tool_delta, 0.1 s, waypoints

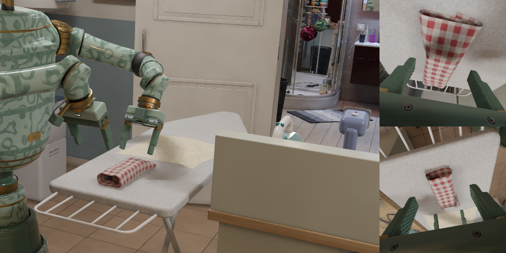R -228 417 1331, 19 90 39, -92 2 39, 84. L -131 487 1515, -20 87 -44, 91 0 -41, 84. Base. Camera 1438, 2 26 96, 100 -6 0

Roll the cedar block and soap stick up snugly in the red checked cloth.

R508499497497502502500 L539487436501498500500 B500500500
